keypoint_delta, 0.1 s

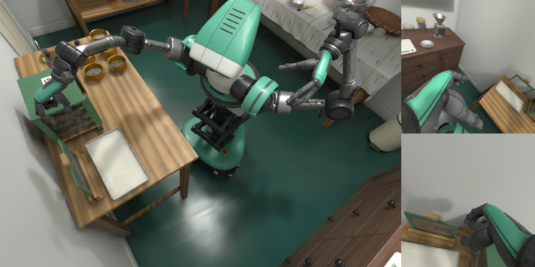R -434 621 404, 6 95 -32, -91 -8 -41, 30, tips 15 24 124, 23 69 126, 6 69 125, -10 40 66, -21 39 60. L 303 459 460, -77 63 6, -13 -24 96, 96, tips 15 12 123, 21 -106 124, 4 -106 125, -13 -107 122, -28 -104 102. Base. Camera 891, 7 86 50, 100 -8 0

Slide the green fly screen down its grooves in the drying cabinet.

R501499500505500502496500498t500499501i500500500m500500500r500500500l501500499 L501500500 B525479552
